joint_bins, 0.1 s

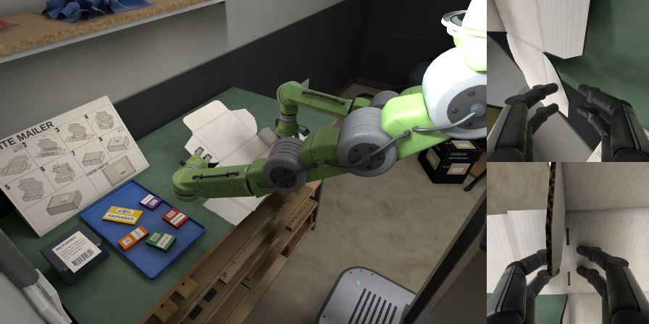R joints -11 8 41 48 40 -119 -37, 551 -103 18, 0 0 -100, 3 100 0, 27, tips 18 -22 147, 18 21 146, -18 21 146, -18 -22 147. L joints 18 46 0 24 95 -72 -129, 749 191 77, 61 -69 -38, 38 68 -62, 30, tips 19 23 146, 18 -23 146, -18 -22 146, -18 23 146. Torso joints 753. Base. Camera 92 735 727, 49 -61 -62, -79 -61 -4

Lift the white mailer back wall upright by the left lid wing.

128 129 127 132 131 123 131 65 129 128 128 128 128 128 128 129 129 128 128 128 124 124 132 131 127 128 134 43 128 123 127 128 135 126 128 136 126 128 122 126 124 128 128 128
